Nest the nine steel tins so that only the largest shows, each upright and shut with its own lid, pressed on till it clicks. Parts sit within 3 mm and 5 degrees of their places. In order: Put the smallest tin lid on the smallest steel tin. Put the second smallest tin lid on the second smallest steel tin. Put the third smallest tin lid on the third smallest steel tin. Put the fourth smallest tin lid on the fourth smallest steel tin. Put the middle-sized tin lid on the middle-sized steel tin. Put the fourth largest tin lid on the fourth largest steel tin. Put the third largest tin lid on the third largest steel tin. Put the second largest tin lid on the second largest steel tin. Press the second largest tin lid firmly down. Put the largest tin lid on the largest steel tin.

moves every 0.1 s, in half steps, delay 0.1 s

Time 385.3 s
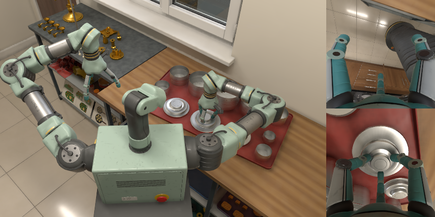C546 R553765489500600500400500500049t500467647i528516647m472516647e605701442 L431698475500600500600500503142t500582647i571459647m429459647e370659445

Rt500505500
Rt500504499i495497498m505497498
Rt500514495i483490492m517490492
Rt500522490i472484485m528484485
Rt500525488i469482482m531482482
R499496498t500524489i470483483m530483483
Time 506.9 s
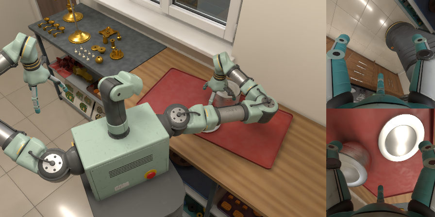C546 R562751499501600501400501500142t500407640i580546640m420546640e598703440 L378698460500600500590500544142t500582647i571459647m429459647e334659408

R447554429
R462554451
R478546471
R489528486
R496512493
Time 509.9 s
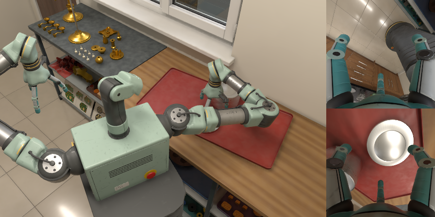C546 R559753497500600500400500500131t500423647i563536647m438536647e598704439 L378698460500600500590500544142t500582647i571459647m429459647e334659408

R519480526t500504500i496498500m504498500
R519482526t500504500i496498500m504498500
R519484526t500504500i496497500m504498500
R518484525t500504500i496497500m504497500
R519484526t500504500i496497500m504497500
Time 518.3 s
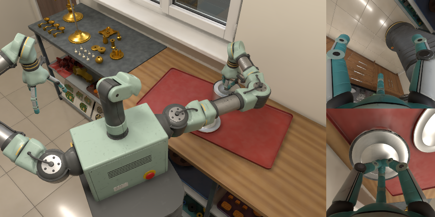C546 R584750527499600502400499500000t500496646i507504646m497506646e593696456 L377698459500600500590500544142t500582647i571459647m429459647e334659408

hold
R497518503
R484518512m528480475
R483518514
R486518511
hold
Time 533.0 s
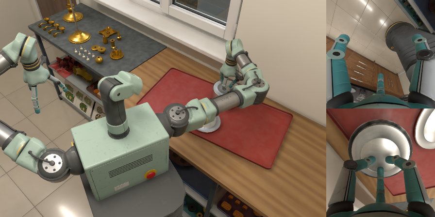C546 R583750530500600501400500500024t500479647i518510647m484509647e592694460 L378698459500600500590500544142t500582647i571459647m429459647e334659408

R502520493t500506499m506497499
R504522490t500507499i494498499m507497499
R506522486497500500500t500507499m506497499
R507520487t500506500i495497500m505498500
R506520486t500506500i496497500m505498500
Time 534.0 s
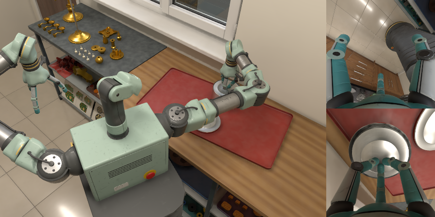C546 R582749529500600502400500499003t500491647i510506647m493503648e592694458 L378698459500600500590500544142t500582647i571459647m429459647e334659408

Ri495497499m504499499
Rt500503499m503500499
R507522487t500511494i488493493m515492491
Rt500519488i478487483m525486482
R509520486t500525483i471483475m532482473
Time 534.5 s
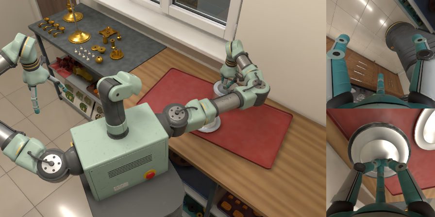C546 R583750529500600502400500500000t500494646i506504646m494504647e593694458 L378698459500600500590500544142t500582647i571459647m429459647e334659408

R509520486e500508497
Ri473484476e500508497
R509518486
hold
hold
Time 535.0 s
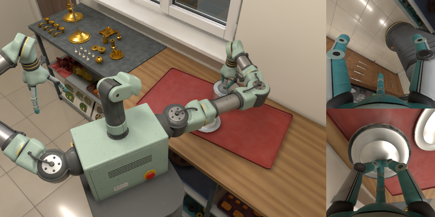C546 R583750528500600502400500499000t500495646i505504646m494504646e593695457 L378698459500600500590500544142t500582647i571459647m429459647e335659408

hold
R509518486
R507518485
hold
R509518486
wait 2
R506516492
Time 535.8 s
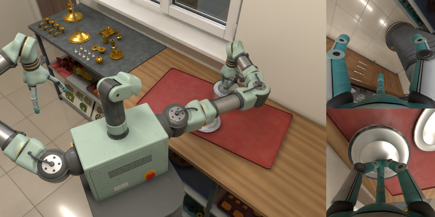C546 R583750528500600502400500499000t500495646i505504646m494504646e593695457 L378698459500600500590500544142t500582647i571459647m429459647e335659408

R504514496
R503504497
R503494497
R504482496
R502470496
R497472497
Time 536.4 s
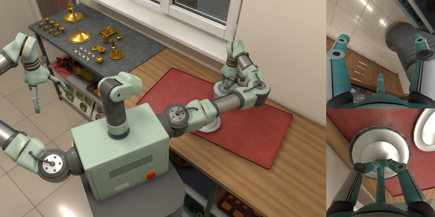C546 R584749528500600500400500500000t500495646i505504646m495503646e593695458 L378698460500600500590500543142t500582647i571459647m429459647e335659408

hold
R497492497
hold
hold
R500494497t500519488i477486481m527484479
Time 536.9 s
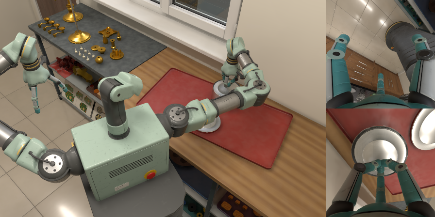C546 R583746528500600500400500500000t500495646i505504646m495503646e592694458 L378698460500600500590500544142t500582647i571459647m429459647e334659408

R500490497t500497501i497498497m506497496
R499484496t500451507i541523507m463522507
R497482497t500417497i566538500m428542496
R496482496i570541494
R496484493t500454488i548528487
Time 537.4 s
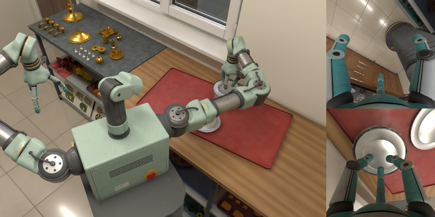C546 R583744528500600500400500500100t500436652i547527653m452528653e592694458 L378698460500600500590500544142t500582647i571459647m429459647e334659408

R493486490t500483492m479512490
R492486486i508504495
R489488483t500497498i502501498m496502497
R486492480
R484494477t500500499
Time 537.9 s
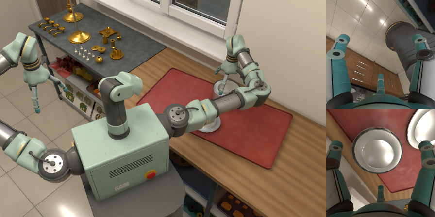C546 R582742525500600500400500500142t500407641i580546641m420547641e593694456 L378698460500600500590500544142t500582647i571459647m429459647e334659408

R482496475t500501500
R481498474
R479500473e505512487 Le501498504
R478502471
R478504471
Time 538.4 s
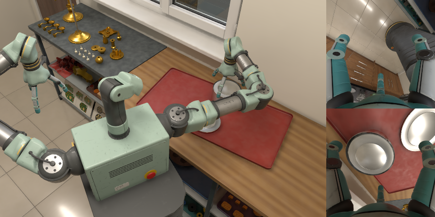C546 R578742521500600500400500500142t500407640i580547640m420547641e594696453 L378698460500600500590500544142t500582647i571459647m429459647e334659408

R480506470
R478506471
R478506471
R479506473
R481506471
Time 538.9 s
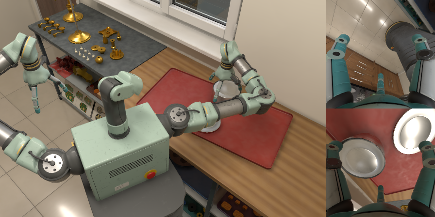C546 R573744514500600500400500500142t500407641i580547640m420547641e596698449 L378698460500600500590500544142t500582647i571459647m429459647e334659408

R479506473
R478508471
R478508471
R478508471
R479508473
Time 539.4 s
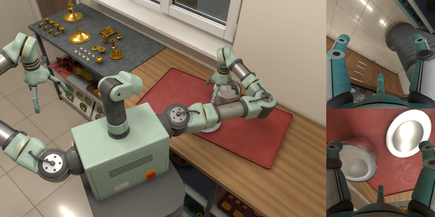C546 R568746508500600500400500500142t500407641i580547640m420547641e597700445 L378698460500600500590500544142t500582647i571459647m429459647e334659408

R479508473
R479508473e502514490
R479508473
R481510471
R481510471
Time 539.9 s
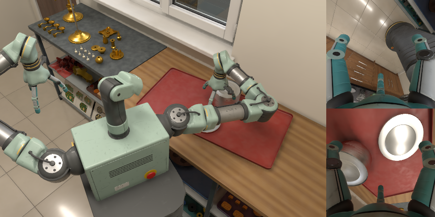C546 R564749503500600500400500500142t500407641i580547640m420547641e598702442 L378698460500600500590500544142t500582647i571459647m429459647e334659408

R479510473
R479510473
R479512473
R481514474
R481514474
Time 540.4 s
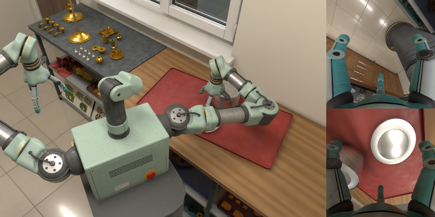C546 R559752497500600500400500500142t500407641i580547640m420547641e598704439 L378698460500600500590500544142t500582647i571459647m429459647e334659408

R482516475
R482516475
R484518477
R485518478e500516492
R488518481
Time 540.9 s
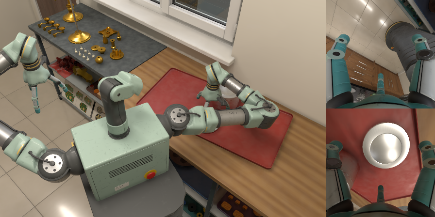C546 R556756492500600500400500500142t500407641i580547640m420547641e598706437 L378698460500600500590500544142t500582647i571459647m429459647e334659408

R489518486
R493516490
R495516491
R496514493
R497512494
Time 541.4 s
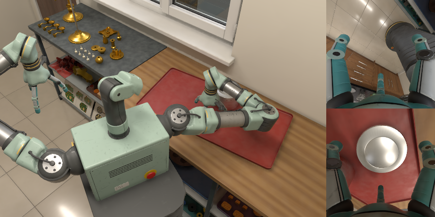C546 R554761490500600500400500500142t500407641i580547640m420547641e598708436 L378698460500600500590500544142t500582647i571459647m429459647e334659408

R499508496
R500506497
hold
hold
hold
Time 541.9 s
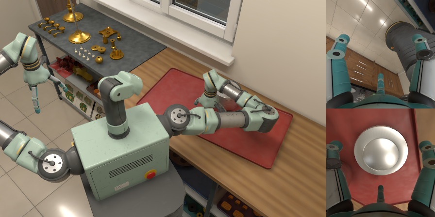C546 R554763489500600500400500500142t500407641i580547640m420547641e598708435 L378698460500600500590500544142t500582647i571459647m429459647e334659408

R497510497
R497524497
R497534497
R497536497
R499532496
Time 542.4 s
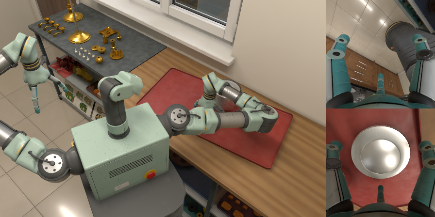C546 R553769489500600500400500500142t500407641i580547640m420547641e598709435 L378698460500600500590500544142t500582647i571459647m429459647e334659408

R500526497e501496501
R500514497e500492506
hold
hold
hold
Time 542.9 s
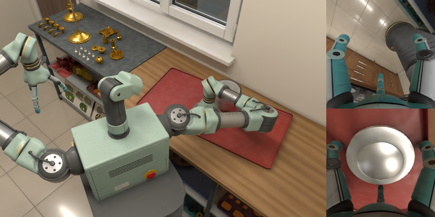C546 R553773489500600500400500500142t500407641i580547640m420547641e598709435 L378698460500600500590500544142t500582647i571459647m429459647e334659408

Rt500505503i495497503m505497503
Rt500506504i495497504m506496504
hold
Rt500504502i496497503m504497503
Rt500504502i494496504m504498503
Ri494496502m504498502
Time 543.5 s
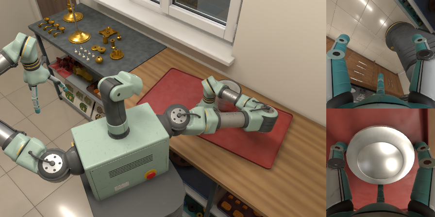C546 R553773489500600500400500500142t500414645i574543645m426543645e598709435 L378698460500600500590500544142t500582647i571459647m429459647e334659408

Rt500499499i498499501m502499501
Rt500508502i486492505m515491505
Rt500520505i472484507m529483507
Rt500528507i460477507m540477507
R500496497
R500484497t500527506m538478506
R500466497i462479506
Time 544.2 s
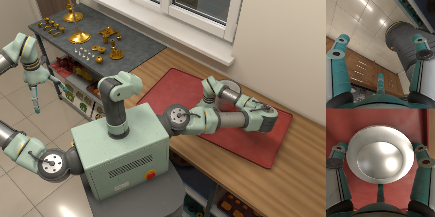C546 R553772489500600500400500500142t500416645i572541646m428541646e598709435 L378698460500600500590500544142t500582647i571459647m429459647e334659408

R501434501t500528506
R503410503
R511390514
R519386529e498472530
R534396550
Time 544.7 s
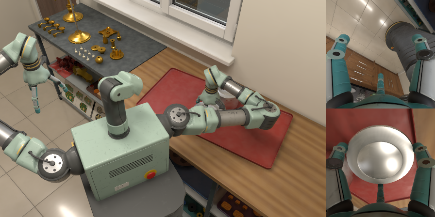C546 R555753492500600500400500500142t500416645i571541646m428541646e599703437 L378698460500600500590500544142t500582647i571459647m429459647e334659408

R546412566
R559436582
R566456589
R570472597
R571482598
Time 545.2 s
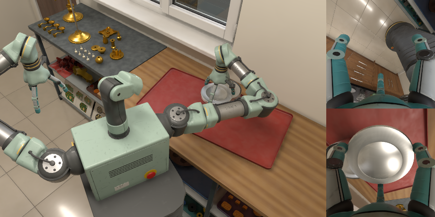C546 R567740508499600499400499500142t500416645i571541646m428541646e597697445 L378698460500600500590500544142t500582647i571459647m429459647e334659408

R570492597
R567502591
R552514569
R536522546i463478506m537478506
R518518522
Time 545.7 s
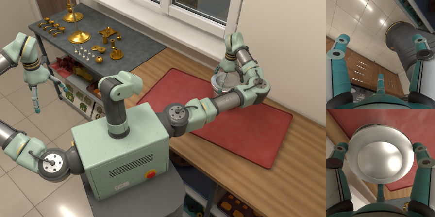C546 R581740528499600499400499500142t500416645i571541646m428541646e592693459 L378698460500600500590500544142t500582647i571459647m429459647e334659408

R508508506
hold
hold
hold
R500502489
